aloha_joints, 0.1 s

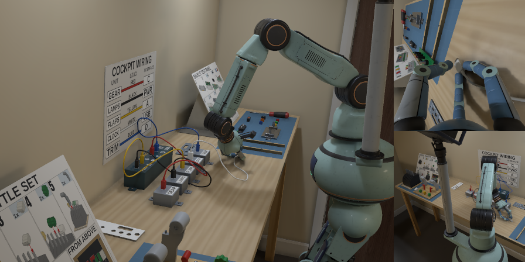R joints -26 53 103 -41 66 -16, 384 35 21, -19 -74 -64, 15 62 -77, 22, tips 0 -23 147, 15 8 148, -15 7 148. Torso joints 319. Base. Camera 82 1816 636, 24 -93 -29, -96 -28 7
[-0.460, 0.919, 1.791, -0.719, 1.156, -0.282, 0.15, 0.000, -0.023, 0.147, 0.015, 0.008, 0.148, -0.015, 0.007, 0.148, 0.319, 0.000, 0.000, 0.000]

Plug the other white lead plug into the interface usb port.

[-0.460, 0.916, 1.792, -0.719, 1.157, -0.283, 0.05, 0.000, -0.023, 0.147, 0.010, 0.007, 0.146, -0.009, 0.006, 0.146, 0.319, 0.000, 0.000, 0.000]
